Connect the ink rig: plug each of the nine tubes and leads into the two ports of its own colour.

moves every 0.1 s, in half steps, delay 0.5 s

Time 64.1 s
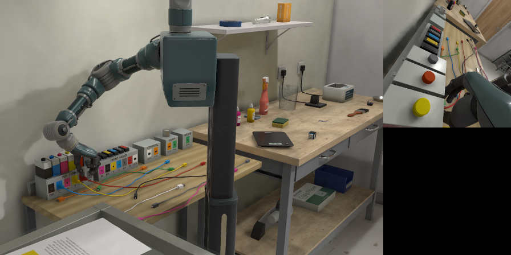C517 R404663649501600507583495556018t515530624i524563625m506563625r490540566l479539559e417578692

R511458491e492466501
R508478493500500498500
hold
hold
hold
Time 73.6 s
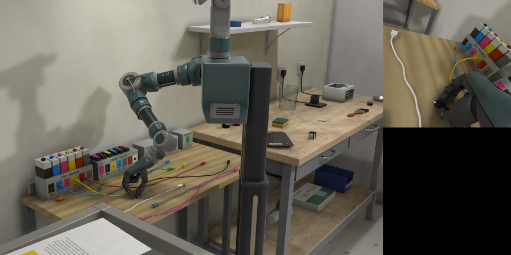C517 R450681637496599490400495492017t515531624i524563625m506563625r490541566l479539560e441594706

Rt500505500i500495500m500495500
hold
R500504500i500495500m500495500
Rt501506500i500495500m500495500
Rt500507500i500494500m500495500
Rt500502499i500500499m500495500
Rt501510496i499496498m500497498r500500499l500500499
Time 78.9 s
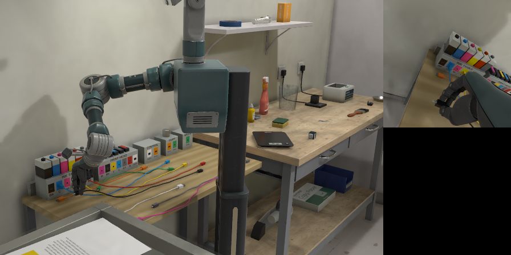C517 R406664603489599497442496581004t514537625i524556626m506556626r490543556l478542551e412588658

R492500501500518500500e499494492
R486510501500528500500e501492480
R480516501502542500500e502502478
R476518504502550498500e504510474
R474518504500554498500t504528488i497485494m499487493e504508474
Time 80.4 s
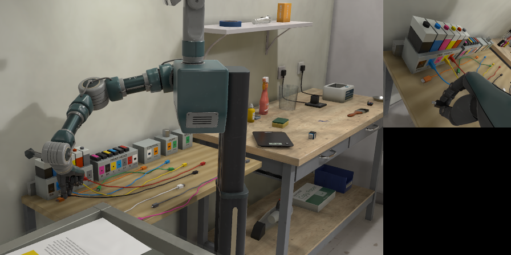C517 R393668606492599507528495596004t514536625i523555626m509556626r490543556l478542551e413590648

R469518540500520500500m497488494
R472516530t505525491i496488495m498487494
R481510517
R492504507500500500500t505526490
Rt505527489i497487494m500487493
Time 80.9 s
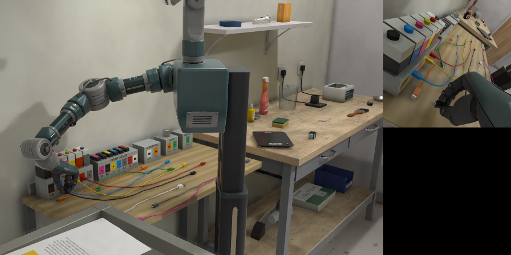C517 R391668613498600510570495571004t513536625i525554626m507556626r490543556l478542551e413592654

Rt505528489
Rm500486493
Rt505529488
Ri495487495
Rt505530487m497486492
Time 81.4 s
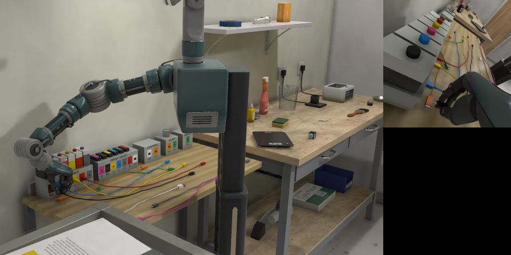C517 R385672619498600509574495567004t513536625i524554626m505555626r490543556l478542551e413593655

R504498498t505527489i496488495m496487493
Rt504526490
hold
hold
R496500506500506500500
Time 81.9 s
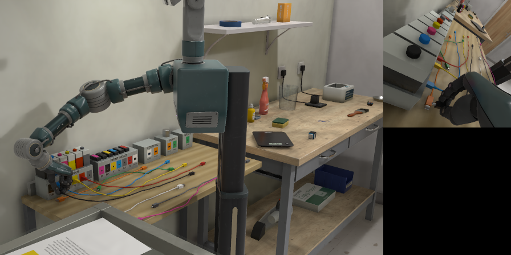C517 R385672619498600509574495567004t513536625i524554626m509556626r490543556l478542551e413593655

R489502513498514498500t505527489
R485504517498516496500t506528489i497487495m500486493
R485504517498514498500
R485502513500510500500t506529488i497486494
R487500509500504500500
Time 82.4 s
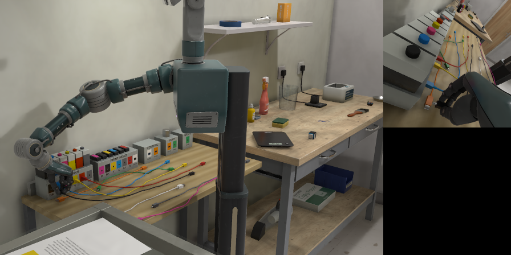C517 R385671619498600509575495567004t512536625i524554626m505555626r490543556l478542551e413593655

R492498507t505530488i496485494
R494498506t505531487m501485492
R492498507
R494498504i496484493
R494500504t506534484i495483492m495483491
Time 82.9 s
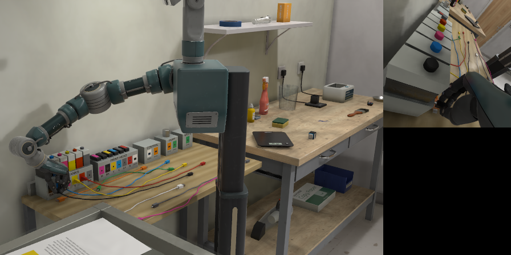C517 R381673624501600508582494557004t513536625i525554626m504555626r490543556l478542551e413595655

Rt506534485i495484493
hold
hold
hold
R492498505
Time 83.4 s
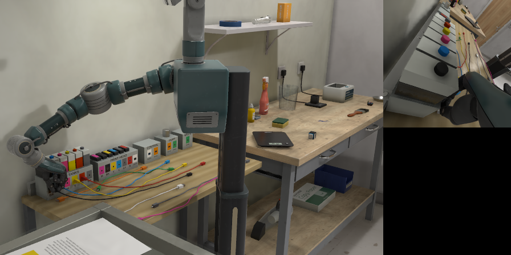C517 R379672625502600508582494557003t513536625i525554626m510556626r490543556l478542551e413595654

R488498505
R484500507
R483500509
R481500511
R481500509
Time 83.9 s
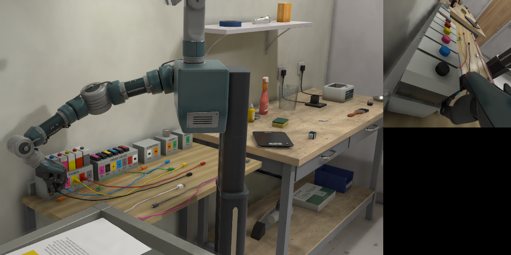C517 R379673625502600508582494557003t513537625i526554626m509556627r490543556l478542551e413595654

R483500511
R483500511
hold
hold
R496500504
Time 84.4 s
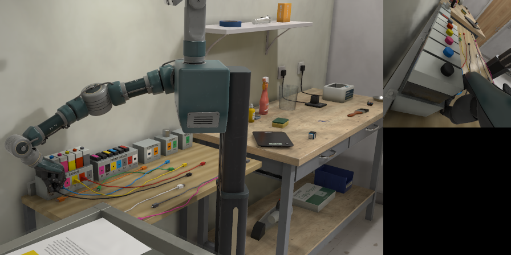C517 R377672625503600507582493557003t513538625i526556627m509557627r490543556l478542551e414596651

R506498498
R506498498
hold
hold
hold
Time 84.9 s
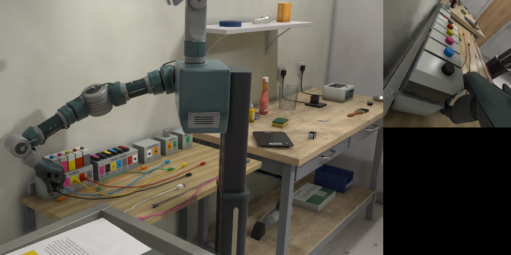C517 R377672625502600508582494557003t514539625i526556627m509558627r490543556l478542551e414596651

Rt503523490i495487495m496486493r500499502l500499501
Rt502507496i497498497m498496496r500499503l501499502
Rt501495499i498509500m498504498r500498508l501498507
Rt502494500i499508500m499506499r500498507
Rt502494500i499506499
Ri499501499r500500502l500500502
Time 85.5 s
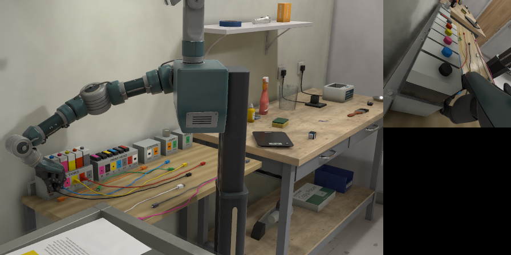C517 R378672625502600508582494557003t514538625i526556627m509557627r490543556l478542551e413595653

Rt500499500i500499500r500500502
Ri500499500m500499500
R504496498l500499501
R508490495
R515480491
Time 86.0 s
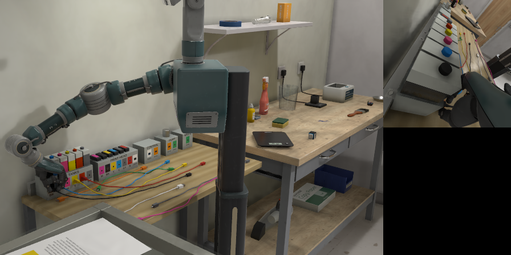C517 R378672625501600508582494558017t515531624i524563625m506563625r490540564l479540558e413595653

R525472490
R543476507
R559486532502498500500
R562492556502496502500e496468585
R559498568e500464582
R542502575502498500500
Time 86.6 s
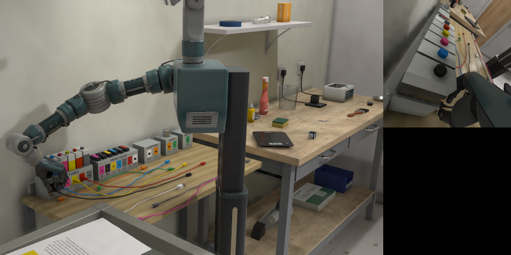C517 R379669624501600508582494557017t515531624i524562625m506562625r490540566l478539560e413592656

R523508572
R510522547
R504532522
R502528504
R502516498
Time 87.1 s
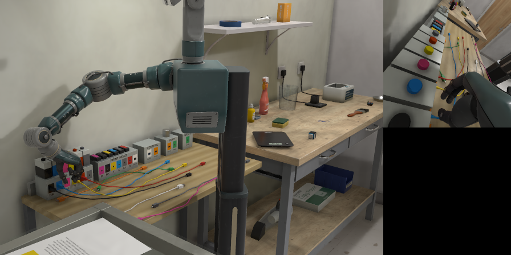C517 R393667637499600509580495559017t515531624i524562625m506562625r490540566l478539560e412585678

hold
R502500500
hold
hold
Rt500503500i500498500m500497500
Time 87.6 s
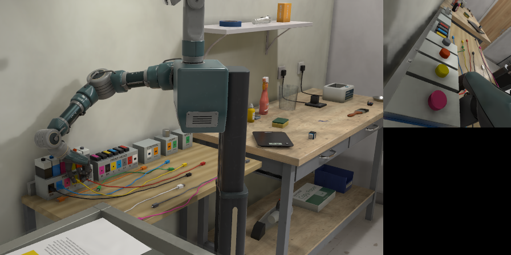C517 R395673645500600510580494560017t515531624i524562625m506562625r490540566l478539560e414588682

Rt500505500i500496500m500495500
Rt500505500i500496500m500495500
Rt500500499i500496500m500495500
Rt500499500i500496500m500499500
Ri500495500
Ri500495500
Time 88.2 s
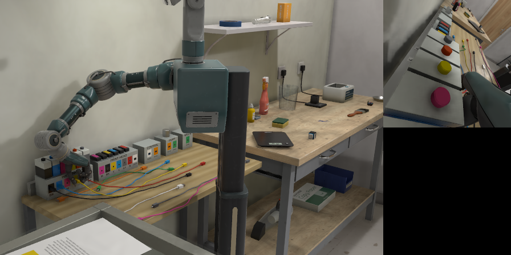C517 R395673646500600510580494560014t515532624i524561625m506560625r490540566l478539560e414588682

Rt500502499i500498500m500499499
Rt501513496i499495498m499494497r500500499l500501499
Rt502524492i497490496m499489495r500500497l501500497
Rt503530487i497486493m499486493l501500497
Rt504529487m499486493r500500497l501501497
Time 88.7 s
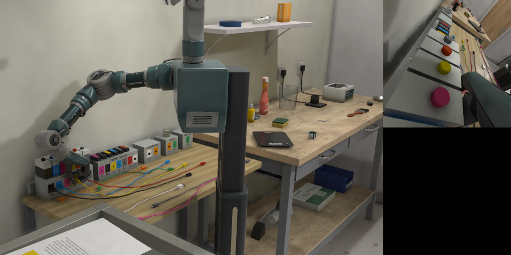C517 R395673646500600510580494560010t515532625i524555626m507557626r490540566l478539560e414588682

Rt503522492i497490496m499489495r500500497l501501497
Rt503521492i496491496r500500497
Ri497490496r500500497l500500498
Rt503524490i497488495m499488494r500500497l500500498
R500498502t503527489i497487495m499486494l500500498
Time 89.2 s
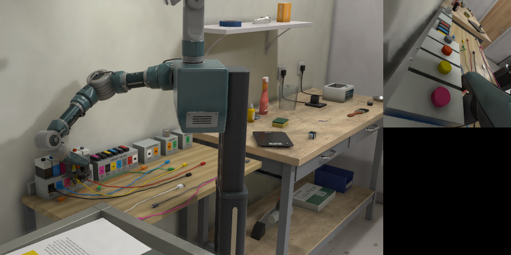C517 R395673645500600510580494560005t515535624i525554625m506556625r490540563l479539557e414588682

R496498502t503522492i498490496m499489495r500501498l500501498
R492498505t504524491i498488495m499488494
R490498507500500502500t504527489i497486494m499486493r499501498
R486498507t505530487i496485494m500485492r499501499l500501499
R485498509
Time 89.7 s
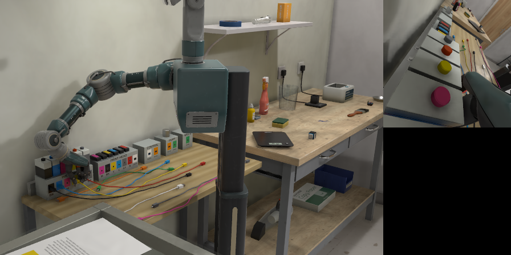C517 R395673646500600510580494560005t514535624i523554625m506555625r490540559l479540553e414588682

Ri497484493m499484492r500502499
hold
hold
hold
R498498502
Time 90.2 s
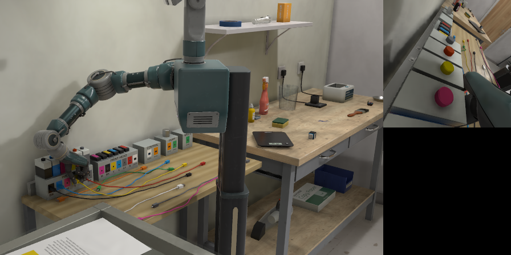C517 R394673646501600509580494560005t514536624i523555626m508556626r490542557l478542551e414588682

R506498498
hold
R504498498
Rt505527488i494486494m500485492
Rt506530487i494485494m500483492
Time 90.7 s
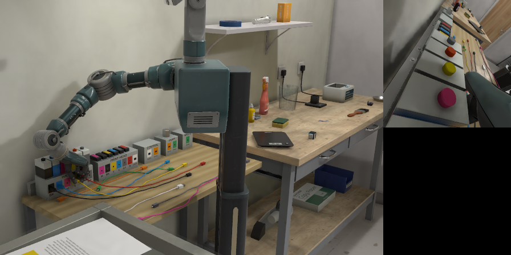C517 R394673646500600509580494560004t512536624i526554626m505556626r490543556l478542551e414588682

Rt505527489i495487494m499485492
Rt504519493i498492496m500490495r500499502l500499501
Rt504505498i500503499m501500497r500500504l500499503
Rt502494500i501510500m500508499r500498507l501497506
Rt502493500i500510500m500509499l501498507
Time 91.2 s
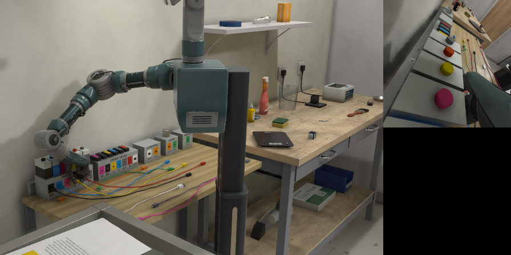C517 R394673646499600509580495560004t513536624i524554626m505556626r490543556l478542551e414588683

Rt502493500m501508500r500499503
Rt501497500m500503500r500500502
Rr500500502l500500501
Ri500501500
R504496498
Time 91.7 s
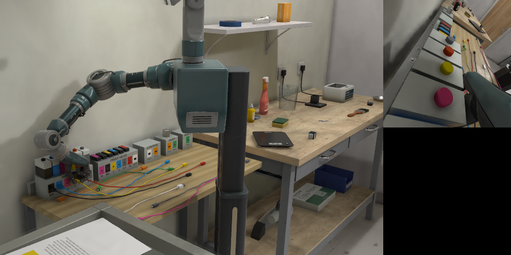C517 R394673646500600510580495560016t514531624i524563625m506562625r490541563l479539557e414588682

R506492496r500499501
R511482491
R521474484
R534470471
R543472461
R549474456
